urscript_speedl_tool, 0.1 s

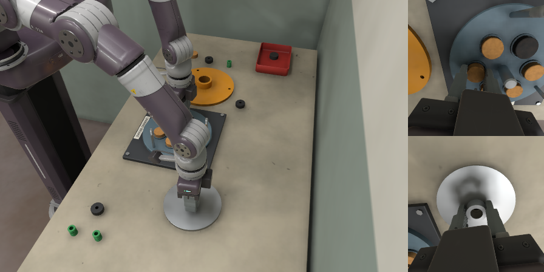R -30 712 455, -1 100 0, -16 0 -99, 36. L -68 690 745, 0 100 0, -44 0 -90, 32. Base. Camera 737, 0 73 69, 100 0 0

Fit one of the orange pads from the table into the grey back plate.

speedl(in_tool([0.000, 0.000, 0.000, 0.00, 0.00, 0.00]), a=5) # right
rq_move(255) # right
speedl(in_tool([-0.003, 0.002, 0.004, 0.00, 0.00, 0.00]), a=5) # left
rq_move(255) # left
set_base([0.000, 0.000, 0.00])
